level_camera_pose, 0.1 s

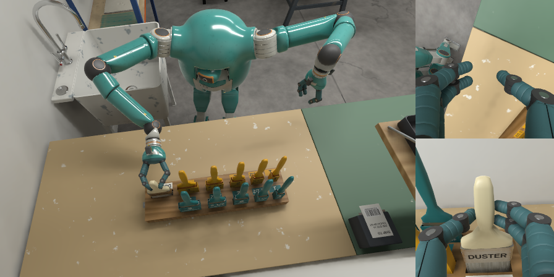R -234 833 257, 12 12 -99, -99 -1 -12, 20, tips 0 -19 145, 12 19 146, -12 18 146. L 393 833 643, 0 100 1, 45 1 -89, 33, tips 0 26 145, 12 -25 147, -12 -25 147. Base. Camera 1010, -4 88 47, 100 5 0
R442708314512512401401499488020t500500500i500500500m500500500 L598708411500600501545501411033t500500500i500500500m500500500 B500500500

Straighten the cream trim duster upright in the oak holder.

R441708316513507401401499487006t500513495i500490497m500491497
